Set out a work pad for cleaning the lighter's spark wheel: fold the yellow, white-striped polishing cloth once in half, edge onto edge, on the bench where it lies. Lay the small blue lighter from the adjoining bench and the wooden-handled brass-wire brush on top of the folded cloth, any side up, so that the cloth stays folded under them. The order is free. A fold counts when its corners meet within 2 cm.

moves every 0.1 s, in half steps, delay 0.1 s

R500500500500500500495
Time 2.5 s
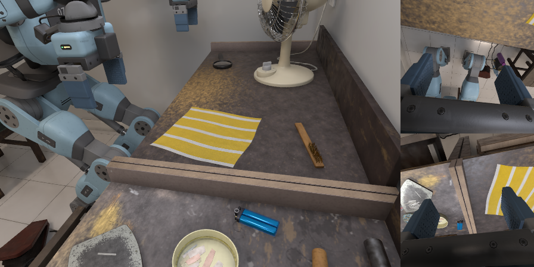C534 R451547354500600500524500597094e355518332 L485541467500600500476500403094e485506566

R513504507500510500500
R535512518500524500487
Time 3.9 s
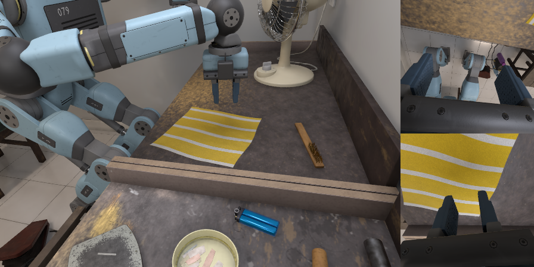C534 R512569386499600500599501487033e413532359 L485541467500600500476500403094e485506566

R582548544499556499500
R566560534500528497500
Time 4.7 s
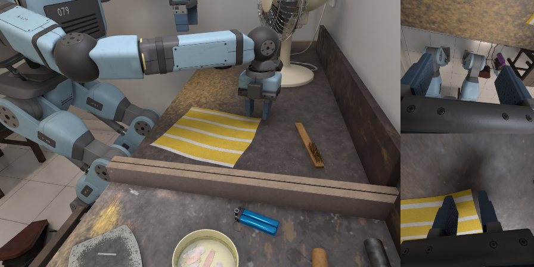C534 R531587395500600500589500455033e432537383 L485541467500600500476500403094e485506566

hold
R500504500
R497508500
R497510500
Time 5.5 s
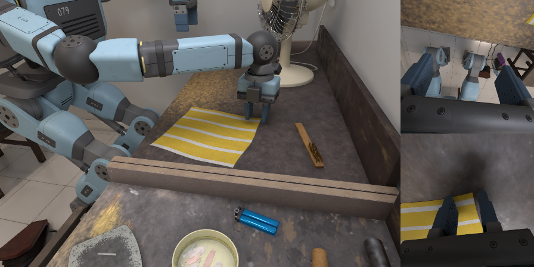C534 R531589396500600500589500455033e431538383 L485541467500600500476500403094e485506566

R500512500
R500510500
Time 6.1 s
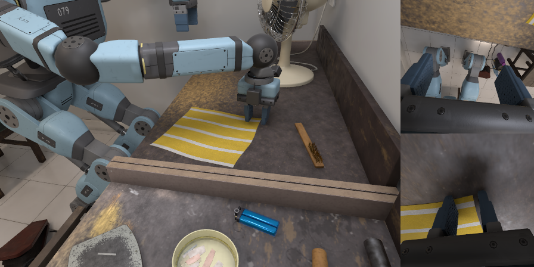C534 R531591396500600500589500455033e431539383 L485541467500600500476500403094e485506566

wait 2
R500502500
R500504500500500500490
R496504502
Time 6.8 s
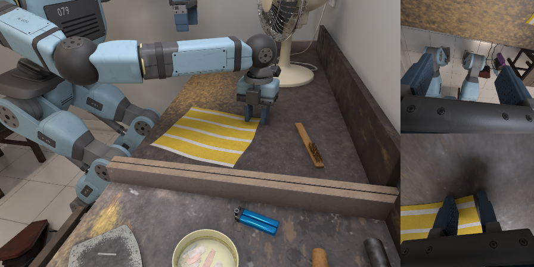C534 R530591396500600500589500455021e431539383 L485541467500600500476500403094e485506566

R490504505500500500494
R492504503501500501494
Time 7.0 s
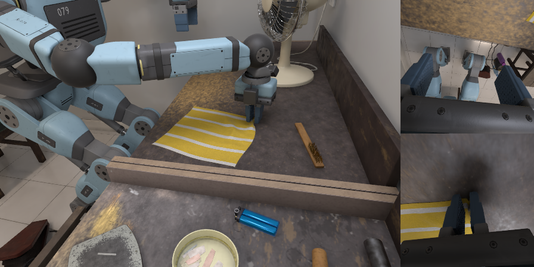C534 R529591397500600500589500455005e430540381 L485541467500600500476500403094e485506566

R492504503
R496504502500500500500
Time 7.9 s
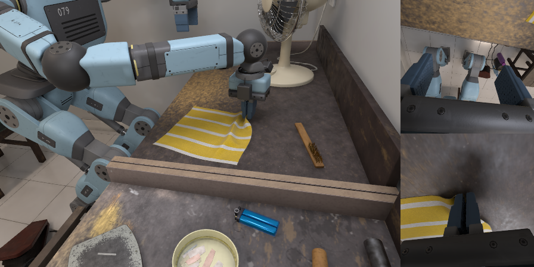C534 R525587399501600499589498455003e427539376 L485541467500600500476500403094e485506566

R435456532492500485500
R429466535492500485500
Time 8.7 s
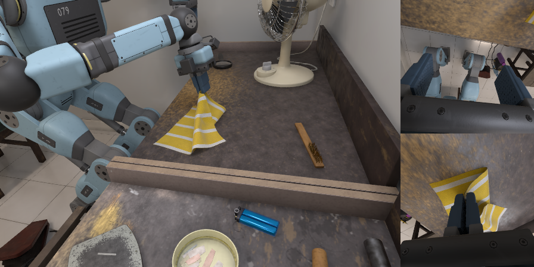C534 R494575415524596488586473456003e407540356 L485541467500600500476500403094e485506566

R485546508497500492500
R501540499498500496500
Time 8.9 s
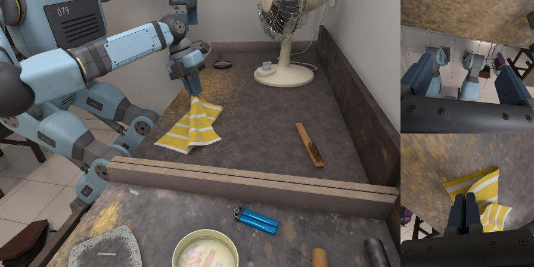C534 R489579417528595485585468457003e404542355 L485541467500600500476500403094e485506566

R506522497
R503506500
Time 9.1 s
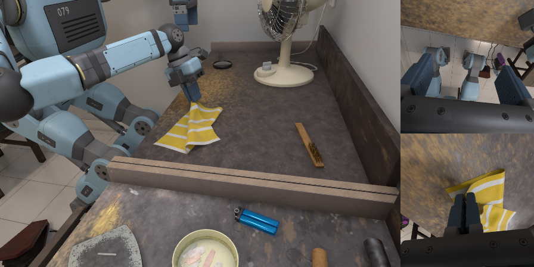C534 R489584417530594485584466457003e403544355 L485541467500600500476500403094e485506566

hold
hold
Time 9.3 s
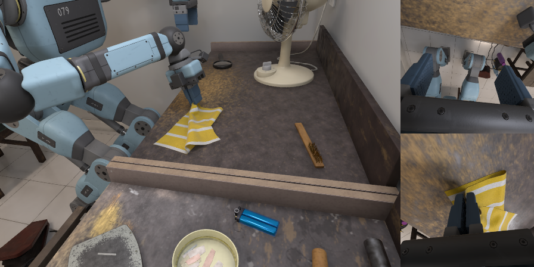C534 R490585417530594485584466457003e403544355 L485541467500600500476500403094e485506566

R495512509506500514500
R489522517514500526519
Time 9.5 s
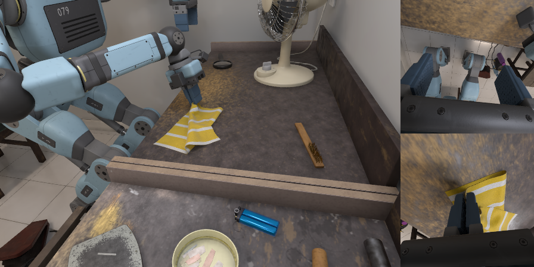C534 R490585417530594485584466457003e403545355 L485541467500600500476500403094e485506566

R489516515512500528500
R490502507511500526500
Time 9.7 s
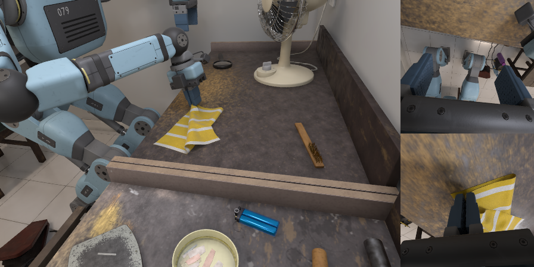C534 R489587419521597490587477456003e405546357 L485541467500600500476500403094e485506566

R485498508512500525500
R476502511512500522500
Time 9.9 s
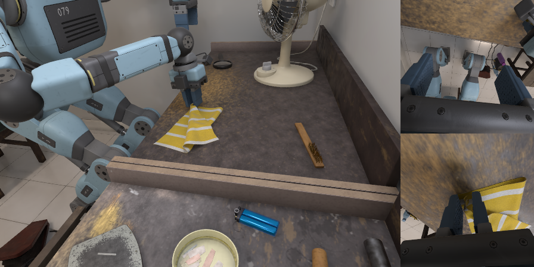C534 R488588420511599494589488455022e406546358 L485541467500600500476500403094e485506566

R476510511506500514500
R482514508
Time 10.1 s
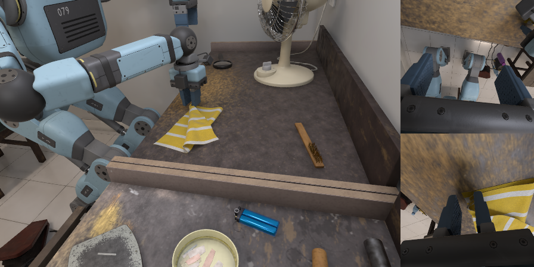C534 R485588421502600499589498455022e406546359 L485541467500600500476500403094e485506566

R489512506
R494506503
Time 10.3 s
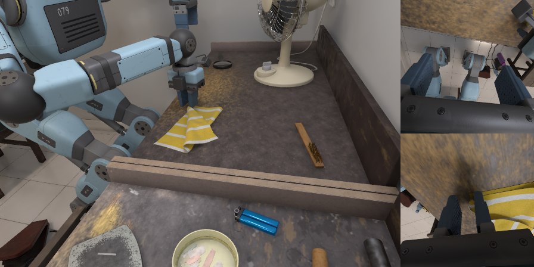C534 R483589422500600500589500455022e406547359 L485541467500600500476500403094e485506566

hold
R500502500
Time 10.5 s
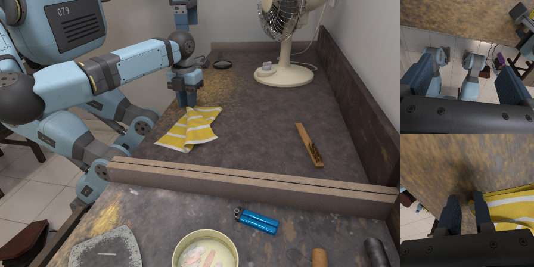C534 R482590423500600500589500455022e406548359 L485541467500600500476500403094e485506566

R500502500
hold
R500498500
R497474500
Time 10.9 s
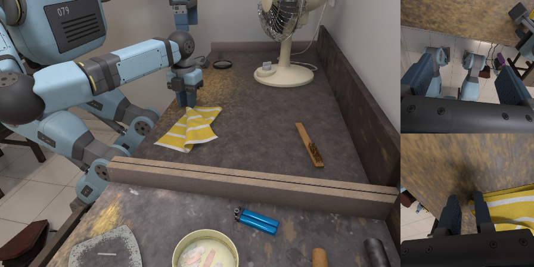C534 R482590423500600499589500455022e406548359 L485541467500600500476500403094e485506566

R497446497500498500503
R513440468500488500500
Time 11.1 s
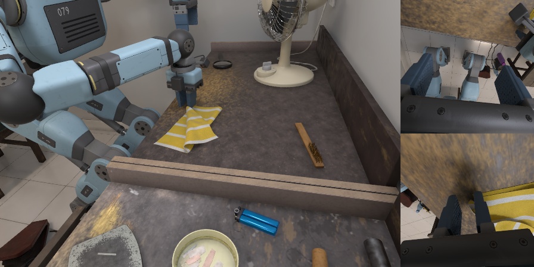C534 R482588423500600499589500455022e406547358 L485541467500600500476500403094e485506566

R530454432500476500505
R540478406501468501500
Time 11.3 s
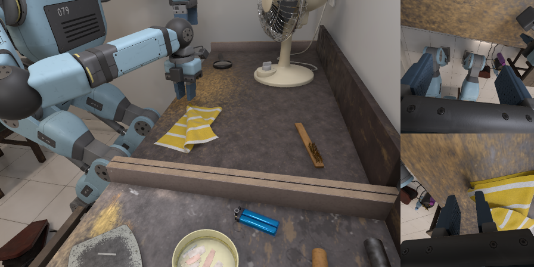C534 R483581420500600499591500458025e406543357 L485541467500600500476500403094e485506566

R547498396501464501500
R548506392500464500500
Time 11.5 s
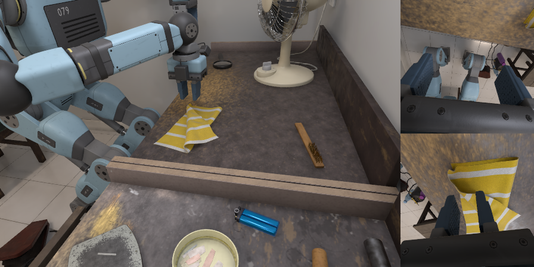C534 R487578410500600500595500470027e404540354 L485541467500600500476500403094e485506566

R548506392500464500504
R545504405500468500500
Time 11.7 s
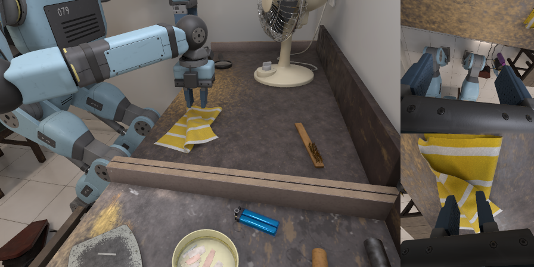C534 R492579397499600500599501483027e403538353 L485541467500600500476500403094e485506566

R537504422499474499500
R525504447499480499500
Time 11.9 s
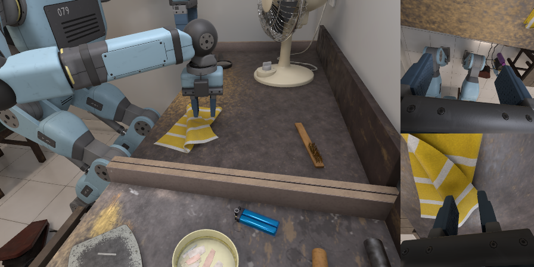C534 R497579386499600501600501496031e403536353 L485541467500600500476500403094e485506566

R514504467499488499500
R506502484
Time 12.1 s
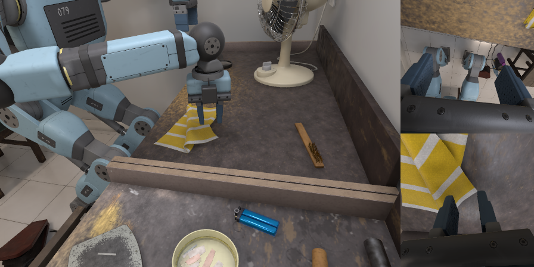C534 R500580380499600500600501504031e404536353 L485541467500600500476500403094e485506566

hold
R500500500500500500500
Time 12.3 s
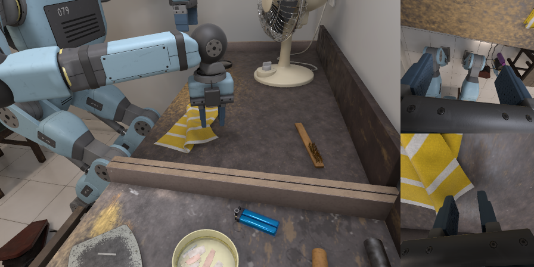C534 R501580378500600500600500506031e404535353 L485541467500600500476500403094e485506566

hold
R500502503
R502516507
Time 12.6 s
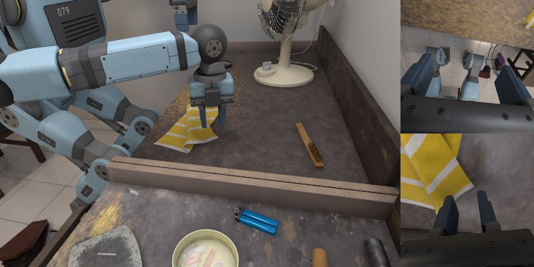C534 R501580378500600500600500506031e404535353 L485541467500600500476500403094e485506566

R505532510
R505540507500502500500
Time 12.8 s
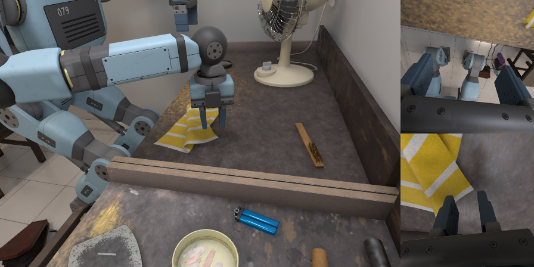C534 R501582379500600500600500506031e404536353 L485541467500600500476500403094e485506566

R502540504
R500532500
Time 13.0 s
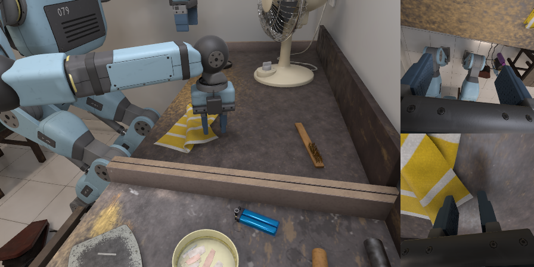C534 R501587379500600500600500505031e405538354 L485541467500600500476500403094e485506566

R500522500501500499492
R496512502
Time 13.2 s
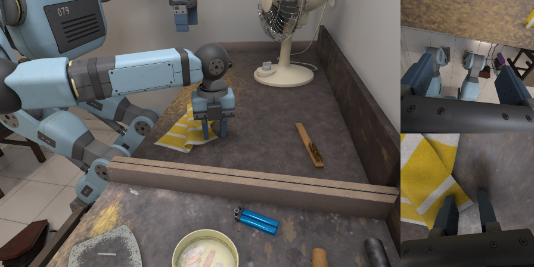C534 R501590379500600500600500505031e405539354 L485541467500600500476500403094e485506566

R490504499500500500481
R487504499
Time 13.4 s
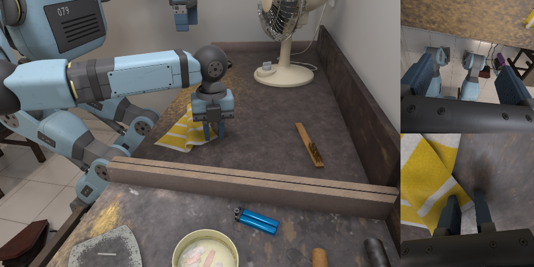C534 R501591379500600500600500505014e404540354 L485541467500600500476500403094e485506566

R487504499500500500494
R490504499500500500494
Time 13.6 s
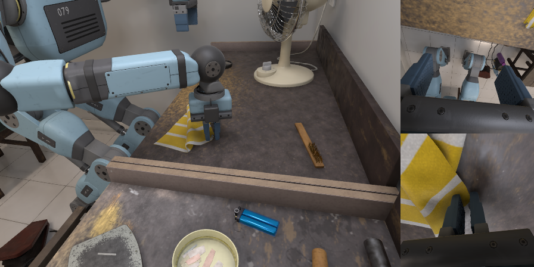C534 R499591379500600500600500505004e403540354 L485541467500600500476500403094e485506566

R491504497500500500495
hold
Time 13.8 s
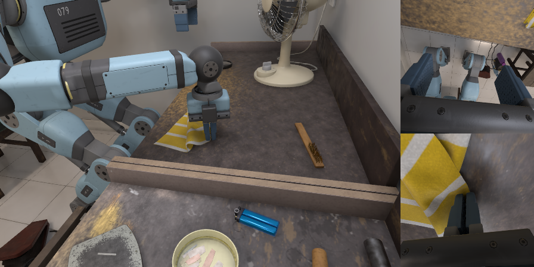C534 R499591379501600500600499505002e402540353 L485541467500600500476500403094e485506566

hold
hold
R487478499
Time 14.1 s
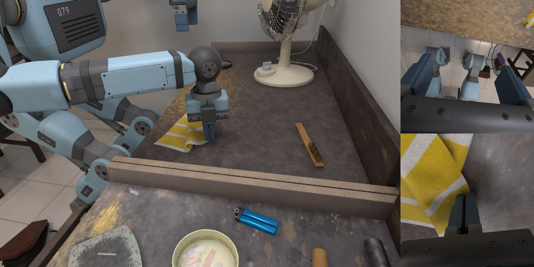C534 R498591379501600500600499505002e401540352 L485541467500600500476500403094e485506566

R472452498501500496500
R455438499502500486500
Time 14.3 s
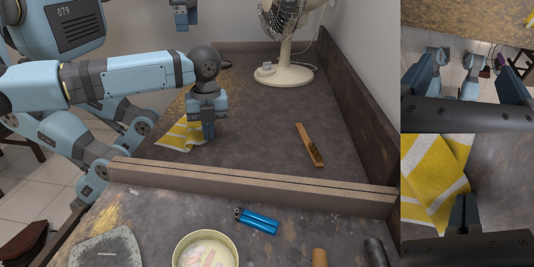C534 R498590379500600500600500505002e400539352 L485541467500600500476500403094e485506566

R438438500501498479500
R424452500502500474500
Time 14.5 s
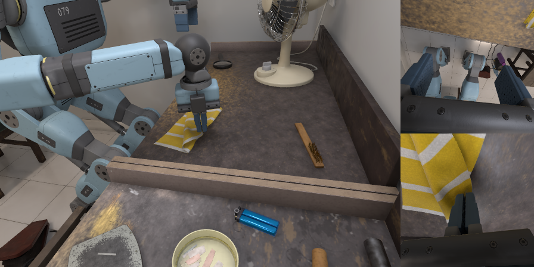C534 R492582379506600501600494505002e394537347 L485541467500600500476500403094e485506566

R418474500503500473500
R425506496503500473500
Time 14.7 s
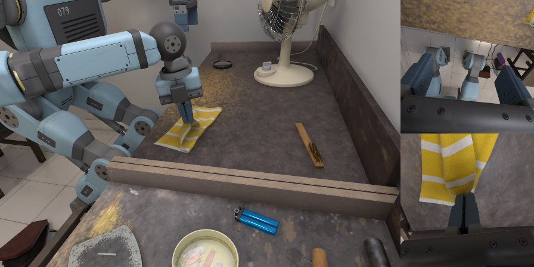C534 R484576379516599500599484506002e384535342 L485541467500600500476500403094e485506566

R439532492503500476500
R468544490502500486500
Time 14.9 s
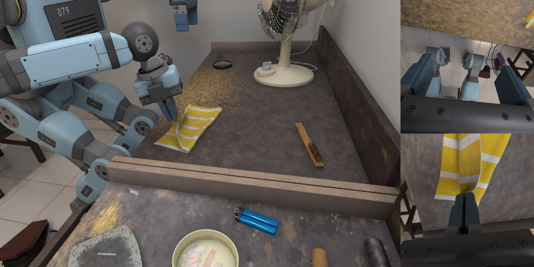C534 R475576379526597501596474505002e372534337 L485541467500600500476500403094e485506566

R497540489501500493500
R505524494
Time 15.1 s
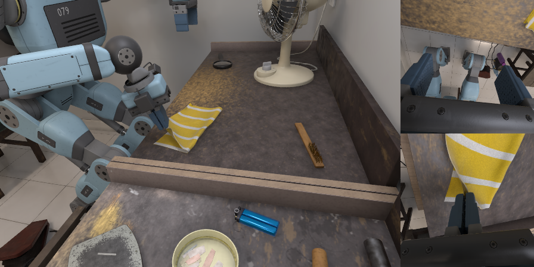C534 R471581378532595502595468505002e365534336 L485541467500600500476500403094e485506566

R501508499
hold
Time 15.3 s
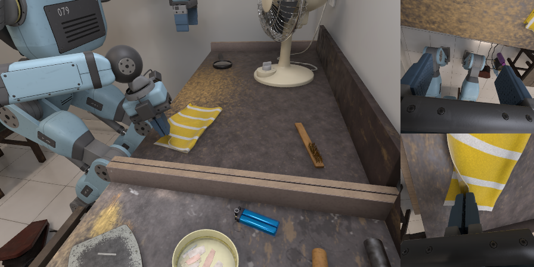C534 R472584377533594502594467505002e365535336 L485541466500600500476500403094e485506566

hold
R490510496499500507500
